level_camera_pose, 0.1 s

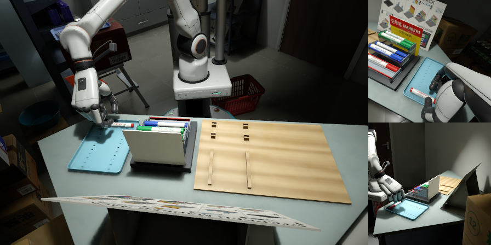R -295 549 619, 28 95 10, -14 14 -98, 12, tips 24 42 154, 25 89 156, 9 62 104, -14 57 93, -30 56 84. Base. Camera 593, -5 69 72, 100 7 0
R426637405528595510486514402012t500500500i500500500m500500500r500500500l500500500 B500500500

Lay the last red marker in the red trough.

R426643405528595510487514402012t500501500i500501500m500500501r500500501l500500501
